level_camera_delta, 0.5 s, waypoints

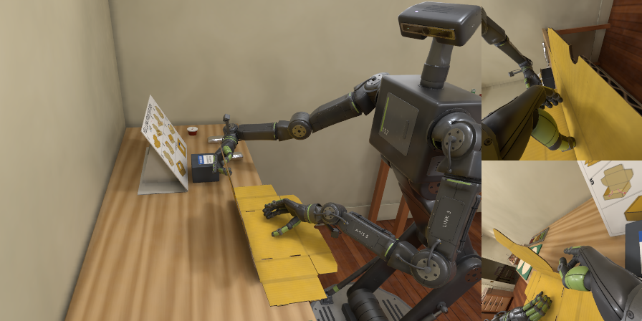R -18 637 1165, 50 12 -86, -85 27 -46, 2, tips 31 74 100, 24 119 118, 4 62 120, -13 61 121, -29 64 112. L 123 751 963, -85 52 -11, 17 6 -98, 76, tips 13 -2 124, 20 -92 125, 4 -93 125, -12 -94 122, -27 -94 108. Base. Camera 1565, 1 47 88, 100 -2 0

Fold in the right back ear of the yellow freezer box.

R514507507508489513498t504508490i501508494m501479485r503477487l509479493 L498482494501499492449t504463496i500523499m500517499r500510500l500508502 B500500500
